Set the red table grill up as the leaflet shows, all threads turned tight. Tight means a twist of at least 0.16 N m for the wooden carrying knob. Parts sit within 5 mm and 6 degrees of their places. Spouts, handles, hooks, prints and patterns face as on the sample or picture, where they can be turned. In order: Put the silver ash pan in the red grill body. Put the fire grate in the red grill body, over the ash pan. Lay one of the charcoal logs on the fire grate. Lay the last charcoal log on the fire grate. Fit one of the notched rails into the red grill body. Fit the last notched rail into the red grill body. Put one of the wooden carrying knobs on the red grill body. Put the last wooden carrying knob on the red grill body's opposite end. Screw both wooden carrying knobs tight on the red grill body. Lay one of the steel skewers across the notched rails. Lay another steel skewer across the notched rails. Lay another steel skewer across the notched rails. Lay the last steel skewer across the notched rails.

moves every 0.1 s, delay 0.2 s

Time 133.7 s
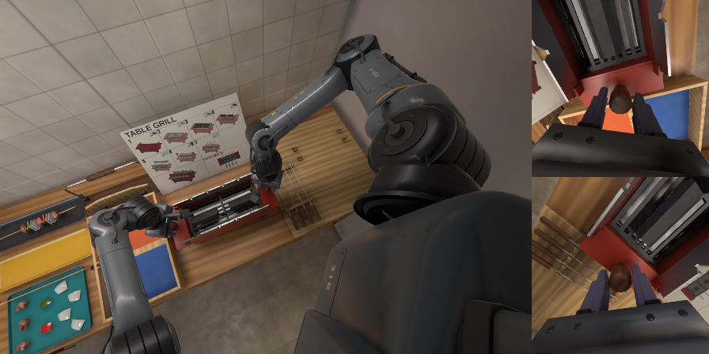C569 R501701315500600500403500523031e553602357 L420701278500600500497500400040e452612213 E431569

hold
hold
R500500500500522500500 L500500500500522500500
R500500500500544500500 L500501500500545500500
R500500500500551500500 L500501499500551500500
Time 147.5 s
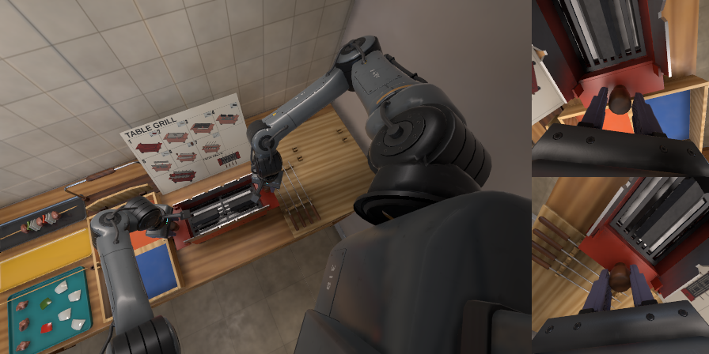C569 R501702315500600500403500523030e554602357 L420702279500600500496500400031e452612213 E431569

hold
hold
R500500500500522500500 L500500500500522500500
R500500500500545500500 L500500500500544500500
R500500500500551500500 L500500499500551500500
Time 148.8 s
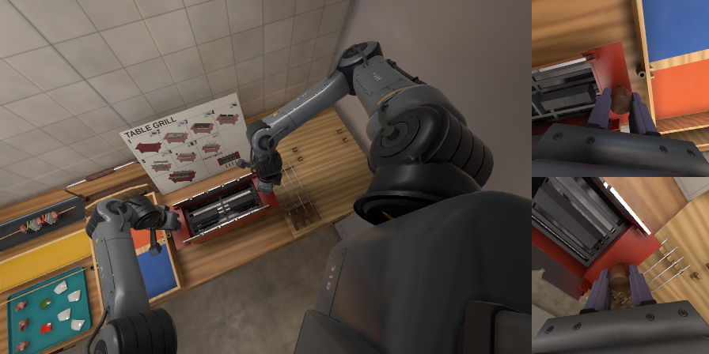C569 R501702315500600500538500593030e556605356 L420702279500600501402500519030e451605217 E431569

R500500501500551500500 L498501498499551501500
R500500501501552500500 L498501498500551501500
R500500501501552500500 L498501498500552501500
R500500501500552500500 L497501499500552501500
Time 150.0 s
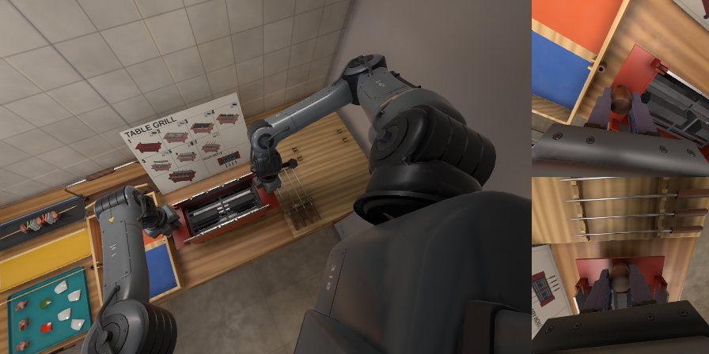C569 R500702315500600500536500407030e560610353 L421702278500600500584500554030e451599221 E431569

R501500500500552499500 L498501501500552501500
R500500500500552500500 L498501501500552500500e497488501
R500500500500548500510 L499501501500548500510
R500500500500529500500 L499501501500529501500
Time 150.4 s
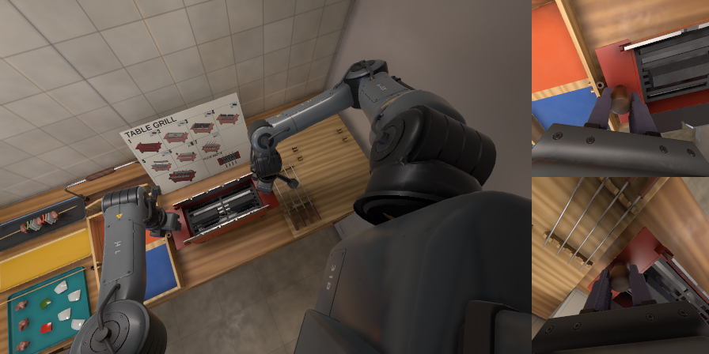C569 R500702315500600500459500409030e561612351 L420702278500600500597500477030e450596221 E431569

R501500500500510500500 L499501501500510501500
hold
hold
R499500500
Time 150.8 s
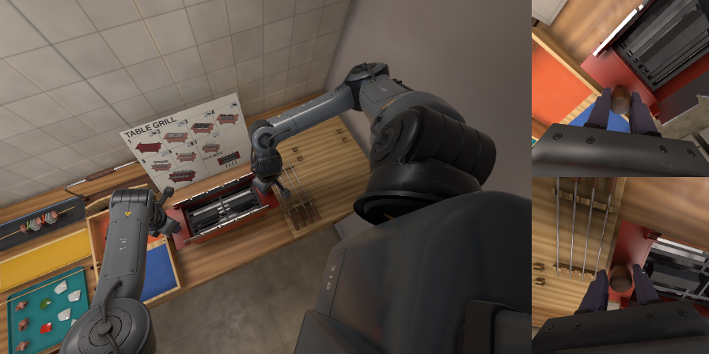C569 R501702315500600500436500423040e562613350 L420702278500600499588500453040e449594222 E431569

R499500500500496500500 L501500500501496500500
R500500500500478500500 L500499500501478500500
R500500500500458500500 L499499500500458500500
R500500501500450500500 L501500501500450500500
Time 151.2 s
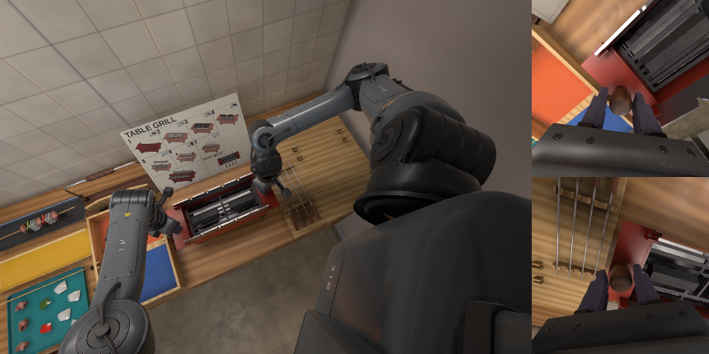C569 R501702315500600500449500414040e562613351 L420702278500600500594501466040e448594221 E431569

R500500500500449500500e494493505 L501501501500449500500
R500500500500449500500 L500500500500449500500
R500500500500448500500 L501500500500449500500
R500500499500449500500 L500500499500449500500
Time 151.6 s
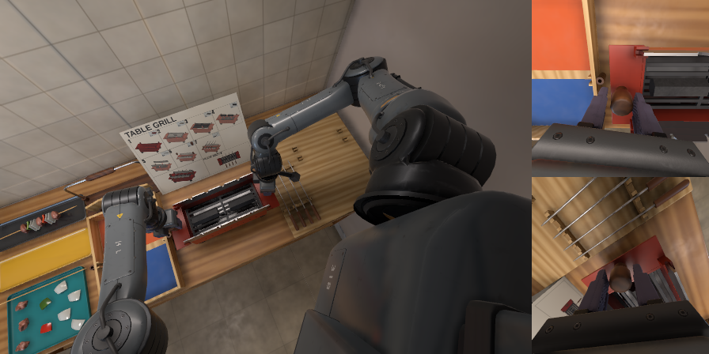C569 R500702315500600500524500403040e560610353 L420702279500600500590500543040e451598221 E431569

R500500500500449500500 L500500500500449500500
R500500501500448500500 L500500500500449500500
R500500500500449500500 L500500500500449500500
R500500500500449500500 L499500500500449500500
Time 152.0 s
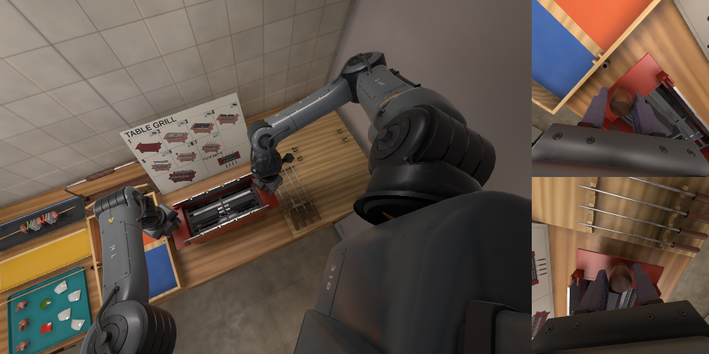C569 R501702315500600500586500449040e559608354 L420702278500600500533500594040e452600221 E431569

R500500500500448500500 L501500500500449500500
R500500500500448500500 L500500500500449500500
R500500499500449500500 L499500500500449500500
R500500500500449500500 L500501500500449500500
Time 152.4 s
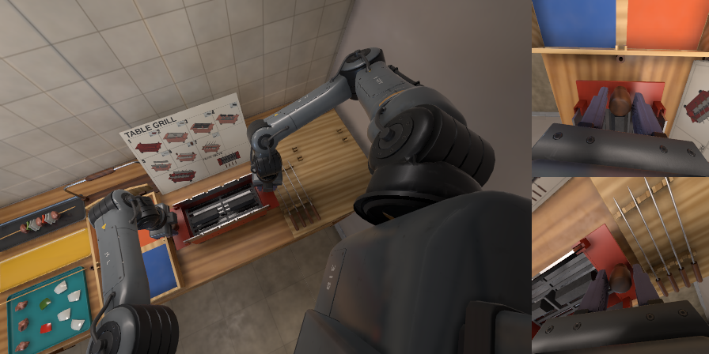C569 R501702315500600500597500526040e557607355 L420702278500600500456500590040e452602220 E431569

R500500500500448500500 L500500500500449500500
R500500500500448500500 L500500500500448500500
R500500500500449500500 L500500500500448500500
R500500500500449500500 L500500500500449500500
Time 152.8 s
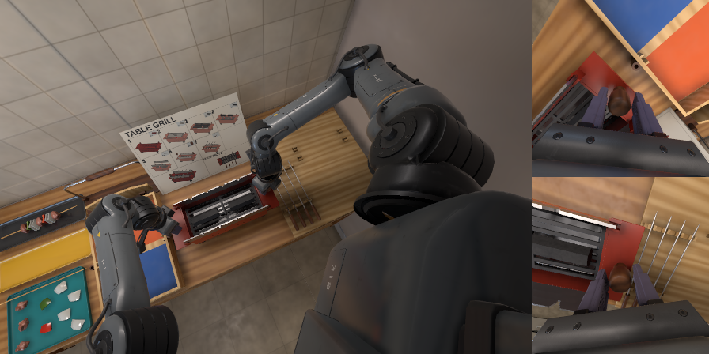C569 R501702315500600500549500587040e556605356 L420702278500600500405500531040e452604219 E431569

R500500500500449500500 L500500500500449500500
R500500500500448500500 L500500500500449500500
R500500500500448500500 L500500500500449500500
R500500500500449500500 L500501500500449500500
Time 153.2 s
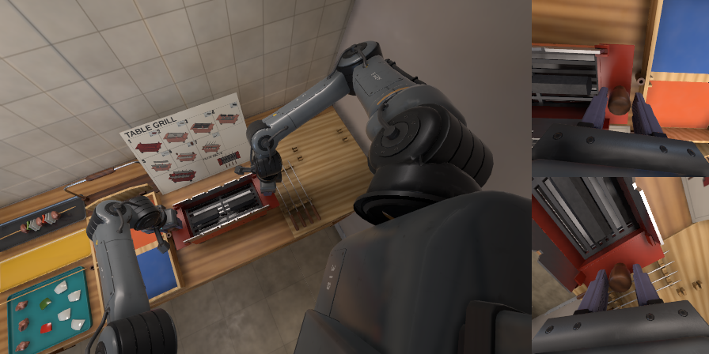C569 R501702315500600500472500596040e555604356 L420702278500600500411500454040e451607216 E431569

R501500500500449500500 L500500500500449500500
R500499500500449500500 L501500500500449500500
R500500500500452499500 L500500500500452500500
R500500500499470499500 L500500500500470500500
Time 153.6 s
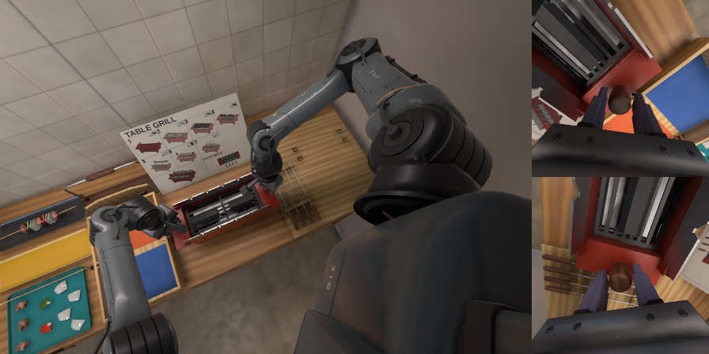C569 R501702315500600501412500548040e554603357 L420702278500600500470500404040e452611214 E431569

R500500500499490500500 L499500500
hold
R500500499500500500460 L500500500500501500460
L500500500
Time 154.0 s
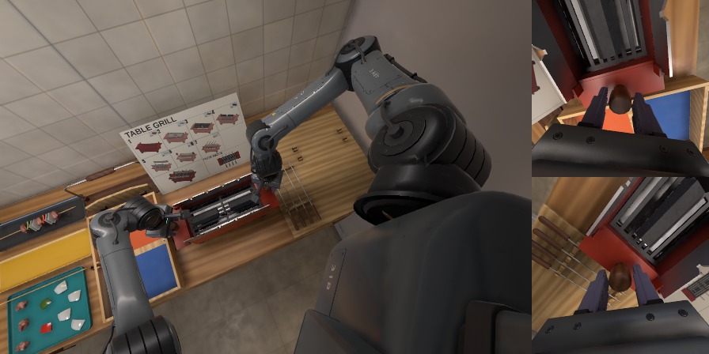C569 R501702315500600500403500523040e554602357 L420702278500600500497500400040e452612213 E431569

R499500500
hold
hold
hold
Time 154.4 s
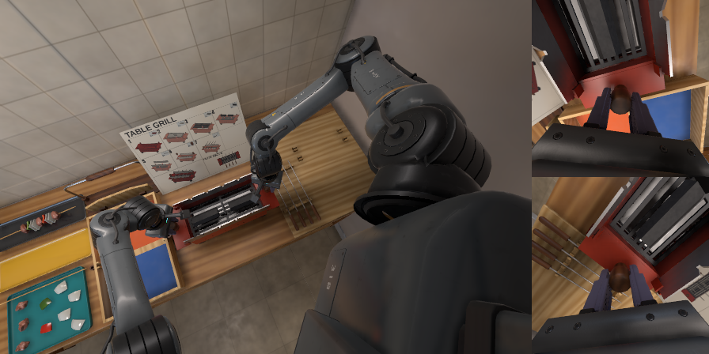C569 R501702315500600500403500522030e553602357 L420702279500600500496500400030e452612213 E431569

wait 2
R500500500501523500500 L500500500500522500500e499494503
R500500500501545500500 L500500500500544500500
R500500500500551500500 L500500499500551500500
R500500501500551500500 L500500499500551500500
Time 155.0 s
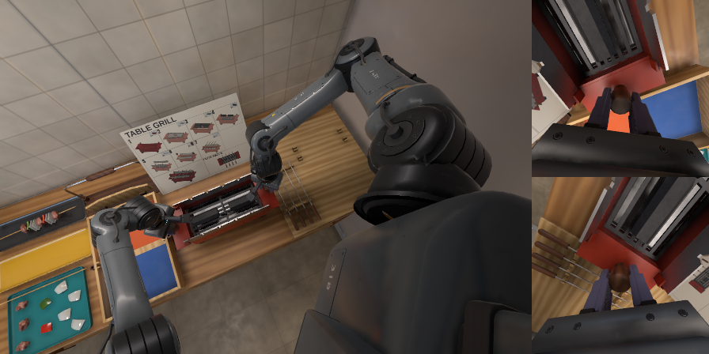C569 R501702315501600500416500554030e554603357 L420702279500600500464500407030e452610214 E431569

R500500500500551500500 L500500499500551500500
R500500501501551500500 L500500498500552500500
R500500500501552500500e501500501 L500500498500552500500
R500500500501552500500 L499500498499552500500
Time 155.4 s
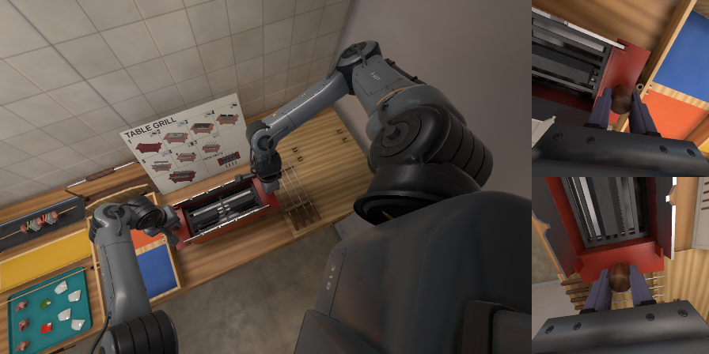C569 R501702315501600500479500598030e555605356 L420702279500600500408500460030e452607216 E431569

R500501500501551500500 L499500498499551500500
R500501500501551500500 L499500498500551500500
R500501500501552500500 L498500498500552501500
R500501500501552500500 L498500498499551501500
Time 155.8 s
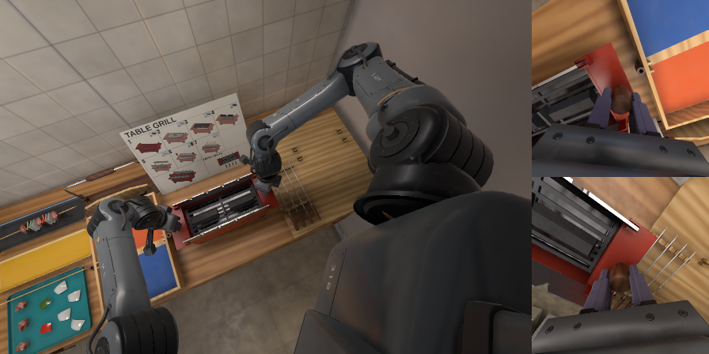C569 R500702315500600500555500584030e556605356 L420702279501600501407500538030e452605218 E431569

R500501500500552500500 L497500498499551501500
R500501500500551500500 L497500498500552501500
R500501500500551499500 L497500498500552501500
R500501500500551500500 L497501499500551501500
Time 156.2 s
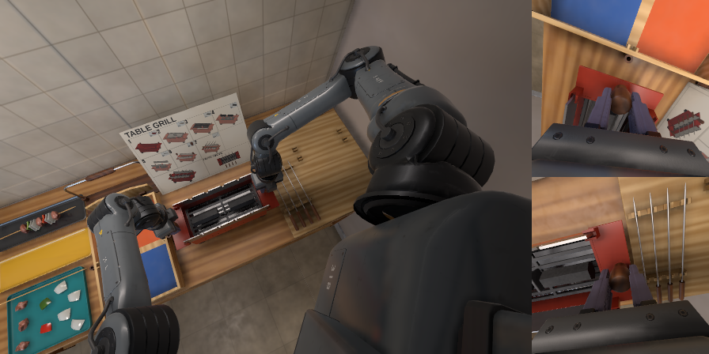C569 R500702315500600500598500519030e557607355 L421702279501600500462500593030e452603220 E431569

R500501500501552500500 L497501499500551501500
R500501500500552499500 L497501500500551502500
R500501500500551500500 L497501500500552501500
R500501500500551500500 L497500500501552501500
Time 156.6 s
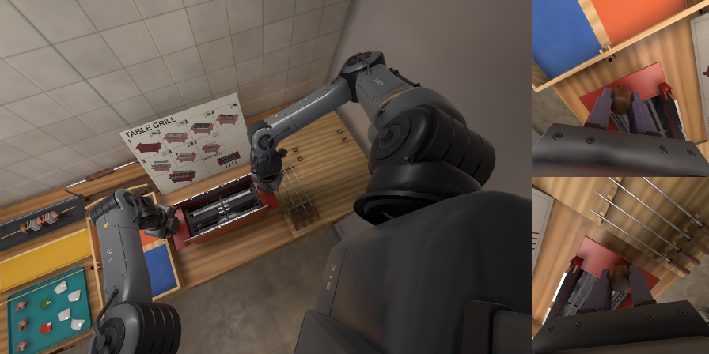C569 R501702315500600500582500443030e559609353 L421702278501600500539500592030e453601221 E431569

R500501500500552500500 L497501501501551501500
R500501500500552500500 L497500501500551501500e497492501
R500501500500551500500 L497500501500552501500
R500501500500552500500 L498500501501553500500
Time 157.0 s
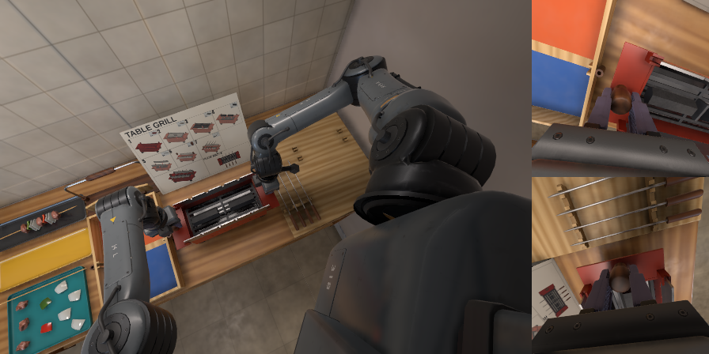C569 R501702315500600500518500402030e560611352 L420703278500600499593500537030e452599222 E431569

R500500500500553500500 L498500500500552500500
R499500500500549500500 L499500499500549501500
R499500501500531500500 L499500500500531501500
hold
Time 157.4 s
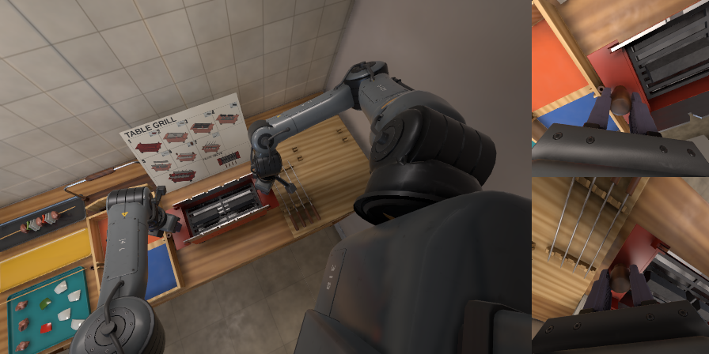C569 R501702315500600500445500417031e562613350 L420703278500600500592500462031e450595221 E431569

hold
hold
R500500500500501500510
hold
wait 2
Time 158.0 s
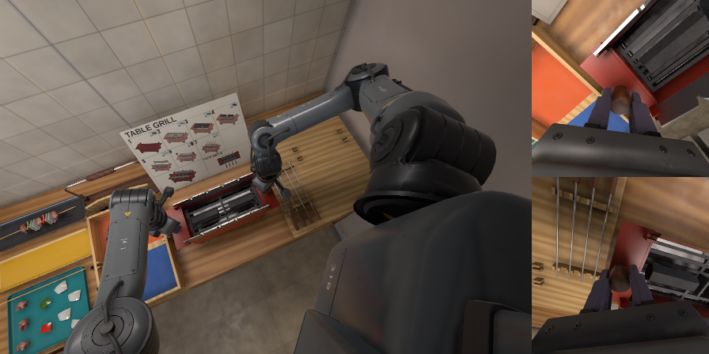C569 R501702315500600500437500422030e562613350 L420703278500600500589500454030e449595222 E431569

R500500500500488500500
R500500500500466500500
R499500501500451500500
R500500500500447500500
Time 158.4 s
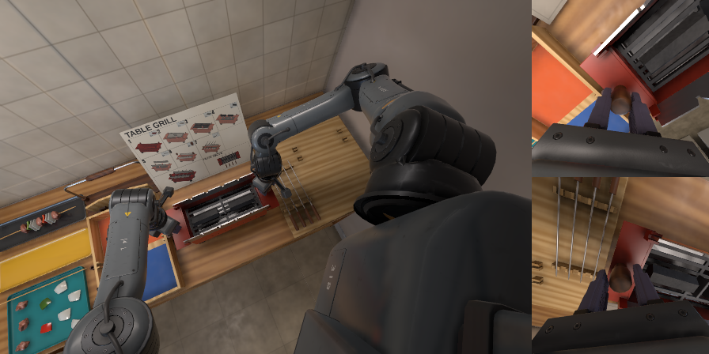C569 R501702315500600500449500414040e561613351 L420703278500600500589500454030e450595222 E431569

R500500500500447500500
R500500500500446500500
R500500500500446500500
R499500500500446500500
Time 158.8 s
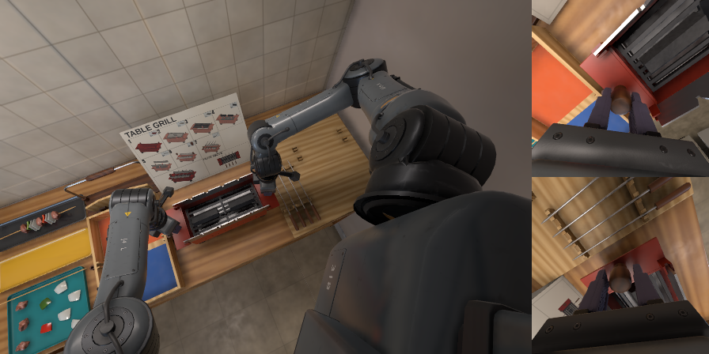C569 R501703315500600500528500404040e560611352 L420703278500600499589500454030e450595222 E431569

R500500500500446500500
R500500501500447500500
R500500500500447500500e495493505
R500500500500446500500
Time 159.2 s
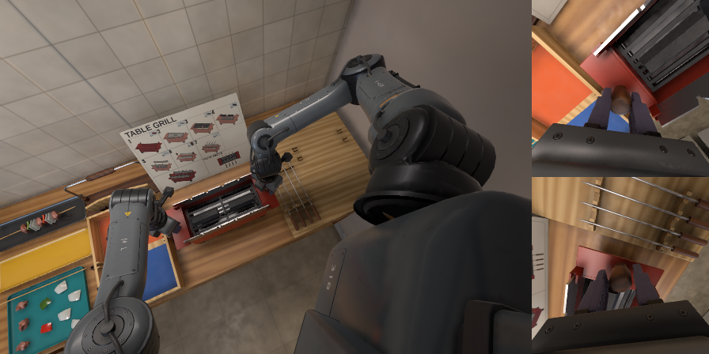C569 R501702315500600500590500456040e559609353 L420703278500600499589500454030e450595222 E431569

R500500501500446500500
R500500500499446500500
R500500500500459500500
R500500500500481500500
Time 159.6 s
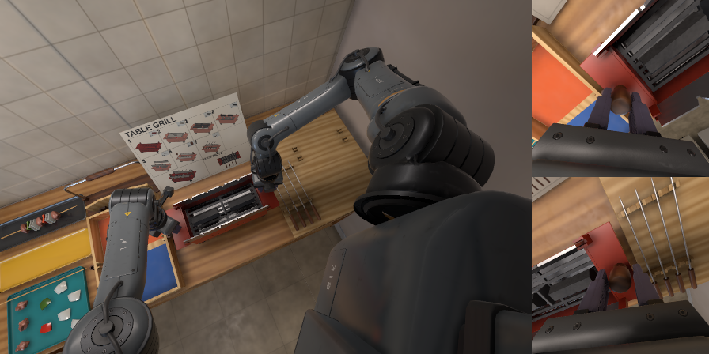C569 R501702315500600500593500536040e557606355 L420702278500600499589500454030e449595222 E431569

hold
hold
R500500501500500500460
hold
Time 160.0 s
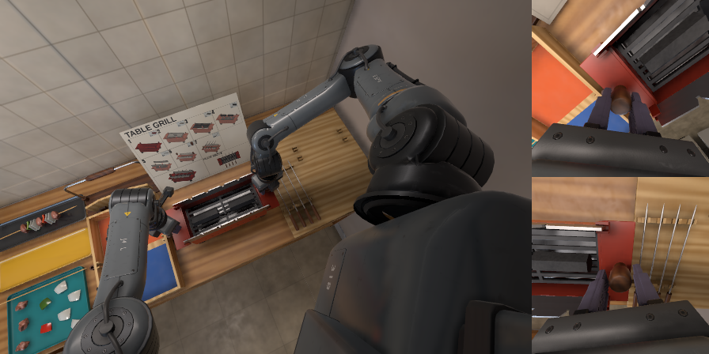C569 R501702315500600500580500561040e557606355 L420702278500600499589500454030e449595222 E431569

hold
hold
hold
hold
hold
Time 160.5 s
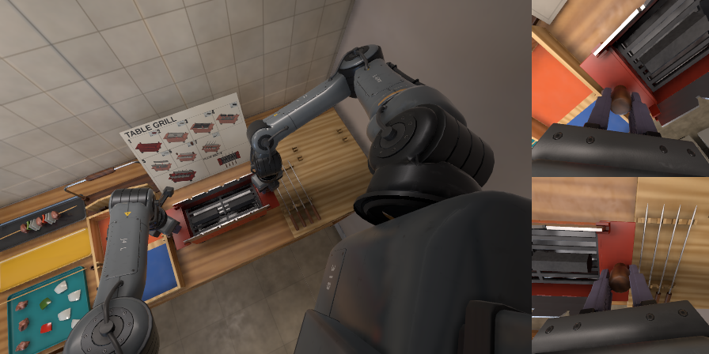C569 R501702315500600500580500561030e557606355 L420702278500600499589500454030e449595222 E431569

hold
R500500500501523500500
R500500500501546500500
R500500500500554500500
R500500500500555500500
R500500500500555500500
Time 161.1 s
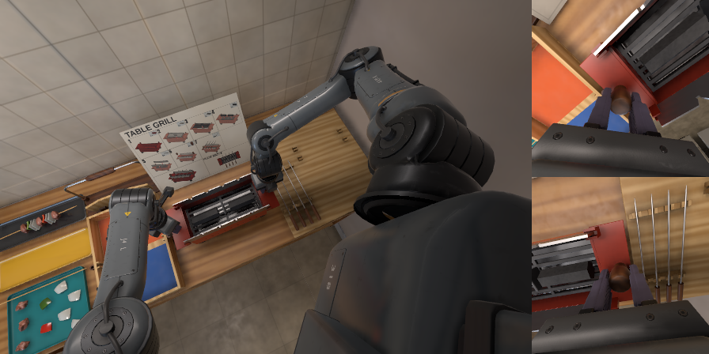C569 R501702315500600501598500521031e557607354 L420702278500600499589500454030e449595222 E431569

R500500500500555500500
R500500501500555500500
R500501501500555500500
R500501500500556500500
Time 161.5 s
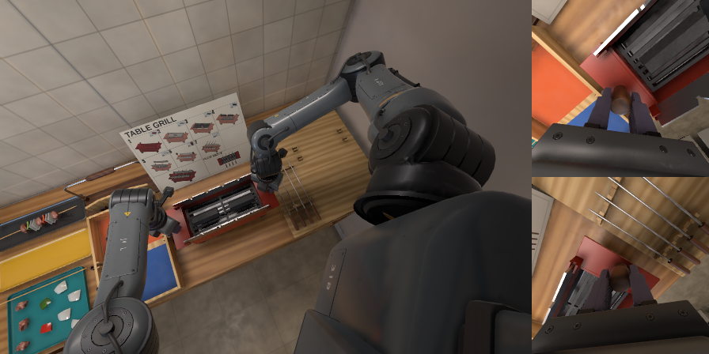C569 R501702315500600500582500442031e559609353 L420702278500600499589500454030e449595222 E431569

R499501500500556500500
R499500500500555500500
R500500500500555500500
R500500500500555500500
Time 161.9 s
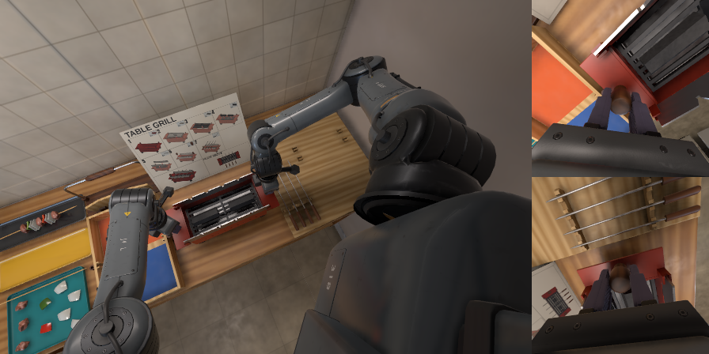C569 R501702315500600500512500401031e560611352 L420702278500600499589500454030e449595222 E431569

R500500500500551500500
R499500501501532500500
R500501501501512500500
hold
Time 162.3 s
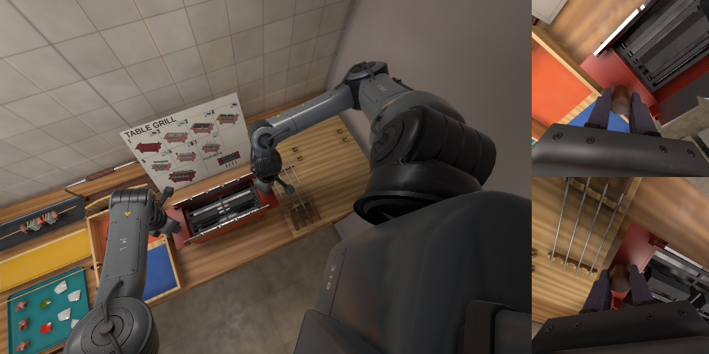C569 R501702315500600500441500419031e562613350 L420702278500600499589500454030e449595222 E431569

hold
R500501501500501500510
hold
hold
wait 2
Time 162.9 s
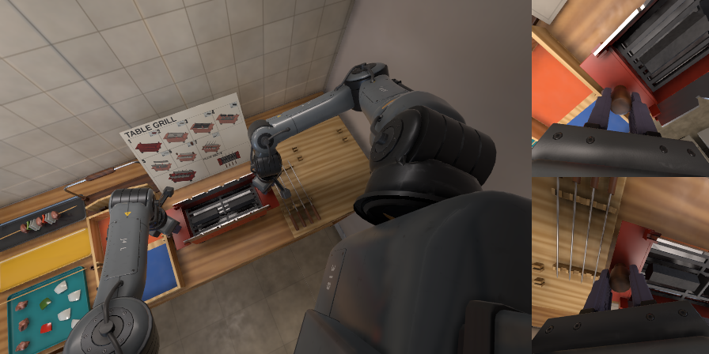C569 R501702315500600500437500422030e562613350 L420702278500600499589500454030e449595222 E431569

R500500500
R500499499500487500500
R499500500500465500500
R499500500500451500500
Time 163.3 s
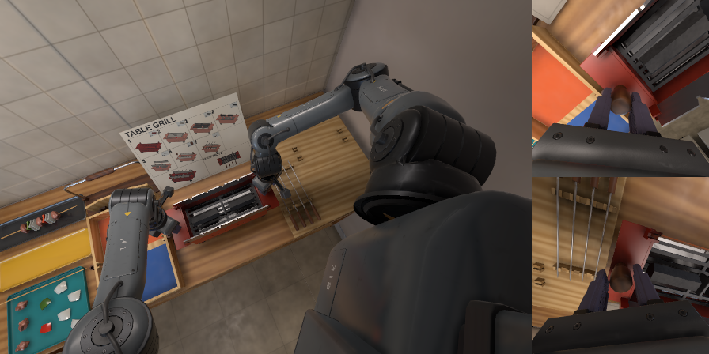C569 R501702315500600500439500421040e562613350 L420702278500600499589500454030e449595222 E431569

R500500500500447500500
R500500500500446500500
R500500501500447500500
R500500500500447500500
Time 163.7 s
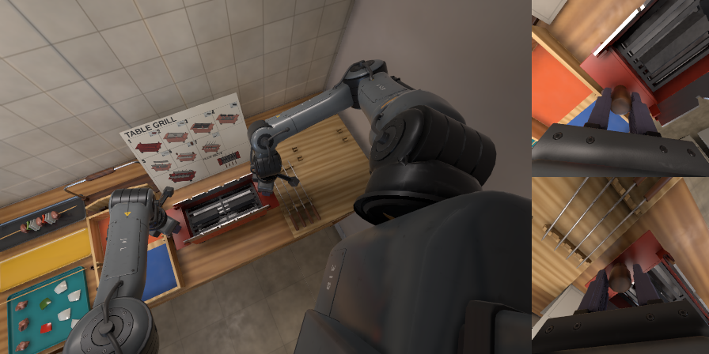C569 R500702315500600500508500400040e560611352 L420702278500600499589500454030e449595222 E431569

R500500500500446500500
R500500500500446500500
R500499501500446500500
R500500500500446499500e494494504
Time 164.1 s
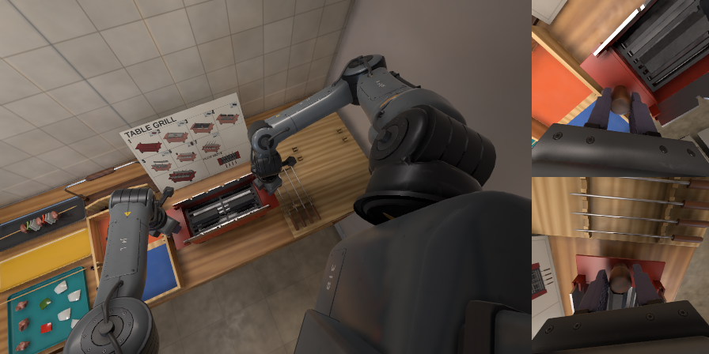C569 R501702315500600500579500438040e559609353 L420702278500600499589500454030e449595222 E431569

R500500500500447500500
R499500500500446500500
R501500500500446500500
R499500500500459500500
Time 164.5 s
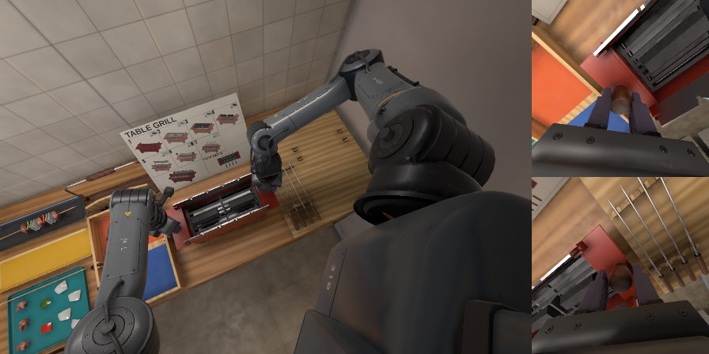C569 R501703315500600500599500516040e557607355 L420703278500600499589500454030e450595222 E431569

R500500500500481500500
hold
hold
R500500501500500500460
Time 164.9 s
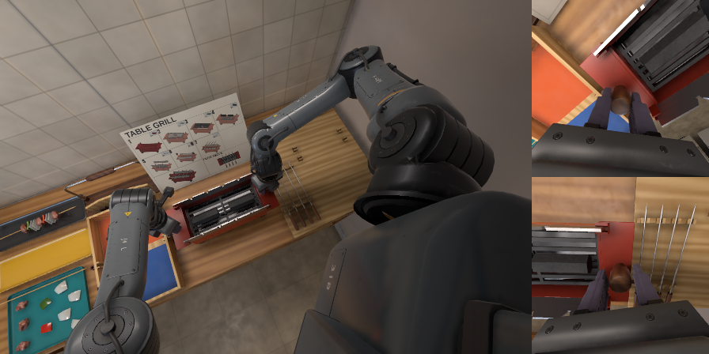C569 R500703315500600500580500560040e557606355 L420703278500600499589500454030e450595222 E431569

hold
hold
hold
hold
hold
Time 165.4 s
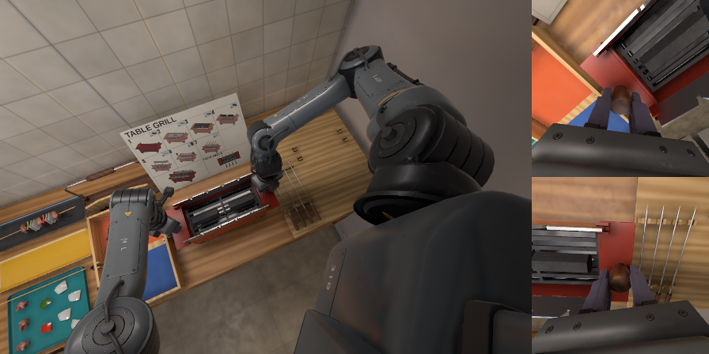C569 R500703315500600500580500560030e557606355 L420703278500600499589500454030e450595222 E431569

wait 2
R500500500500523500500
R500500500500546500500
R500500500500554500500
R500500500500555500500
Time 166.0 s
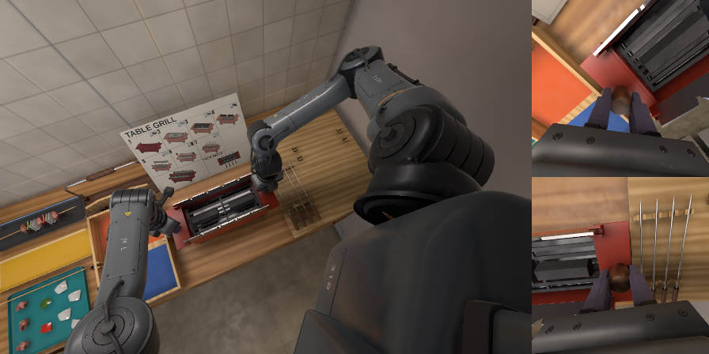C569 R501703315500600500595500531031e557607355 L420703278500600499589500454030e450595222 E431569

R500500500500555500500
R500500500500555500500
R500500501500555500500
R500500501500555500500
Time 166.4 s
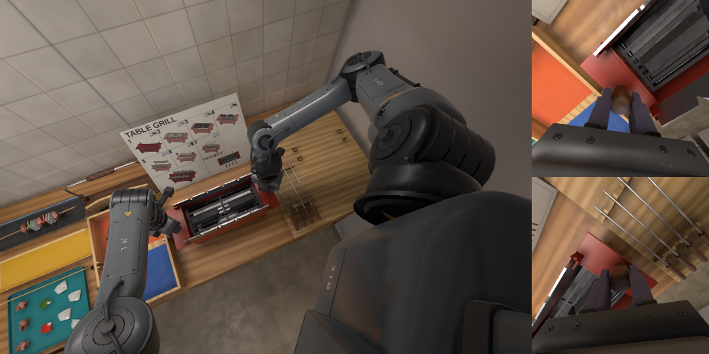C569 R500702315500600500587500451031e559609353 L420703278500600499589500454030e450595222 E431569

R500501500500555500500
R500501500500555500500
R499501500500556500500
R499500500500556500500
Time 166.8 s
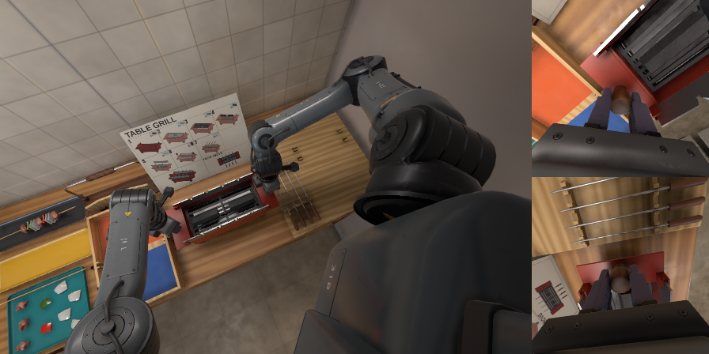C569 R501702315500600500523500403031e560611352 L420703278500600499589500454030e450595222 E431569

R500500500500555500500
R500500500500551500500e501502498
R499501501500532500500
R500501501500512500500
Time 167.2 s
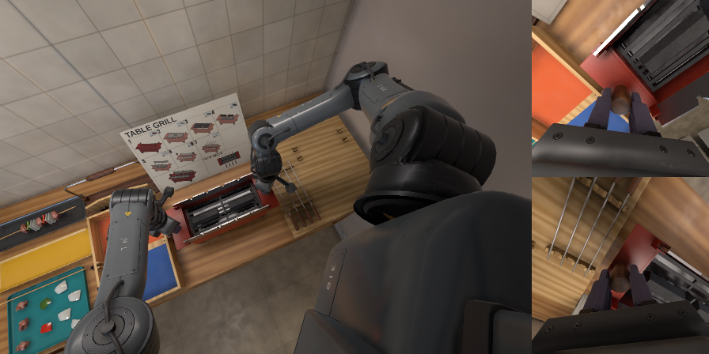C569 R501702315500600500445500417031e561613351 L420703278500600499589500454030e450595222 E431569

hold
hold
R500501500500508500500
R500501500500515500500
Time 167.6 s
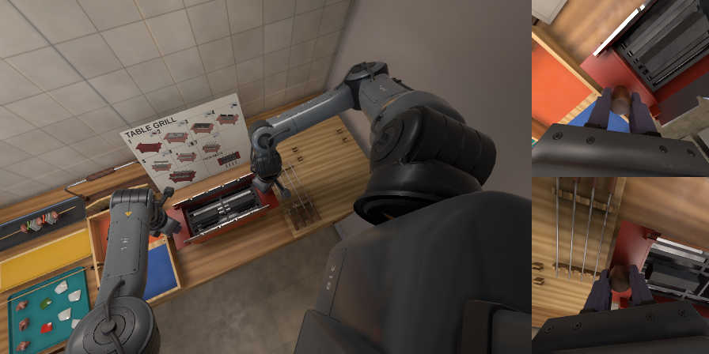C569 R501703315500600500437500422030e562613351 L420703278500600499589500454030e450595222 E431569

R500500500500511500500
hold
hold
R500500500500501500516 L499500500501501500516
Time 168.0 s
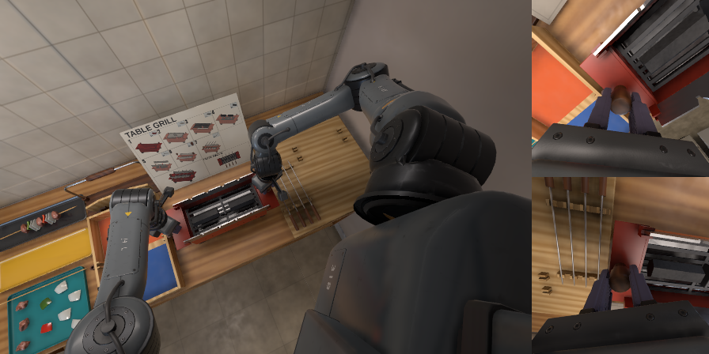C569 R501703315500600500427500432030e562613350 L420703278500600499589500454030e450595222 E431569

hold
hold
hold
hold
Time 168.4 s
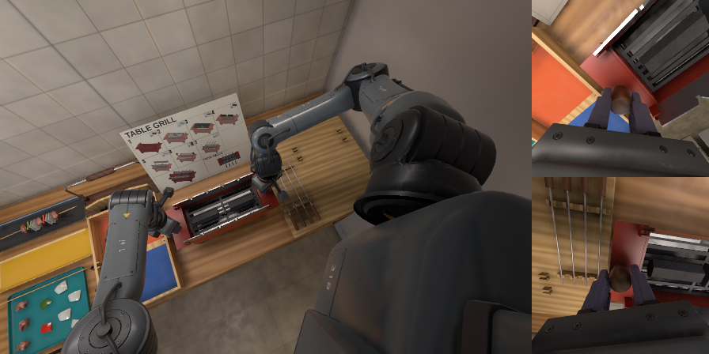C569 R501703315500600500427500432046e562613350 L420703278500600500588500453031e449595221 E431569

hold
R500500500500497500500 L501500501500497500500
R500500500500481500500 L500500501500481500500
R500500501500464500500 L500501500500465500500
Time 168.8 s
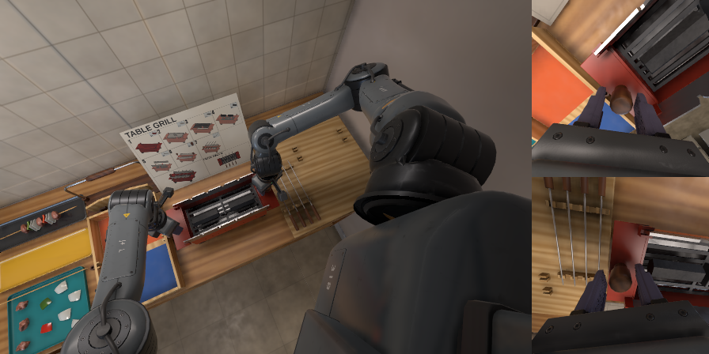C569 R501703315500600500428500431046e562613350 L420703278500600500589500455046e449595221 E431569

R500500500500457500500 L500501500500458500500
R500500500500456500500 L500500500499456500500
R500500500500456500500 L501500500499456500500
R501500501500456500500 L500500500500456500500
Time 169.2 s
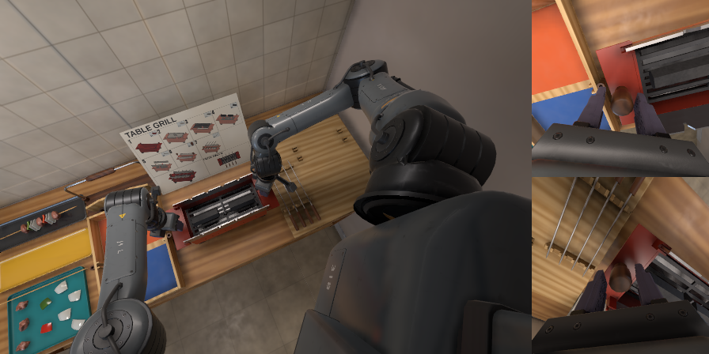C569 R500703315500600500481500402046e561612352 L420703278500600500599500514046e452598222 E431569

R500500499500456500500 L499500499500456500500
R499500500500459500500 L500500500500459500500
R500500500500475500500 L501500501500475500500
R500500500500492500500
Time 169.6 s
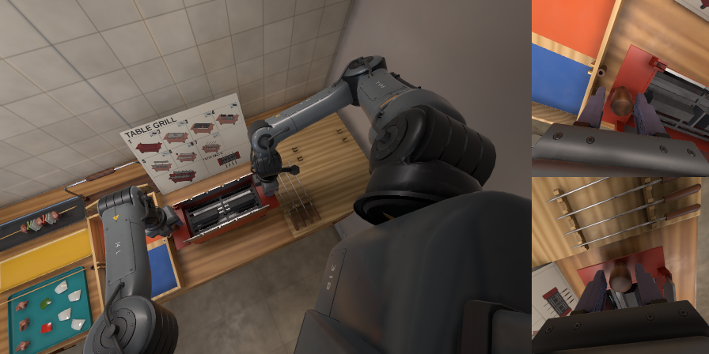C569 R500703315500600500545500411046e559610353 L420703278500600500569500572046e453600222 E431569

R500500500 L500500500500499501500
hold
hold
R500488500 L500487500
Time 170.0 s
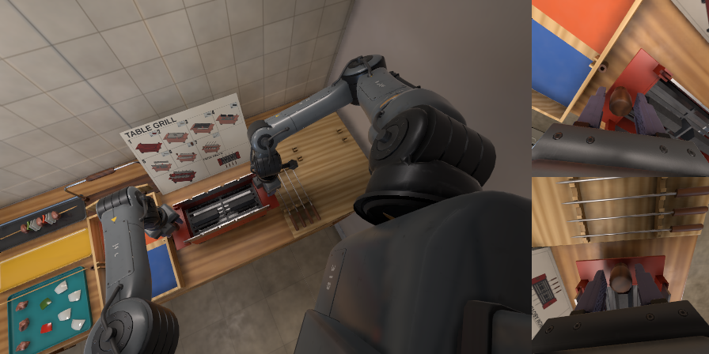C569 R501703315500600500552500414046e559610353 L420703278500600500564500577046e452600222 E431569

R500476500500499500476e495487508 L500473500
R499469502502496500500e490480512 L498467499502500501500
R502468504504492500500e489478512 L501469496504500503500
R505475511505489500500e495475512 L503479485506500504500
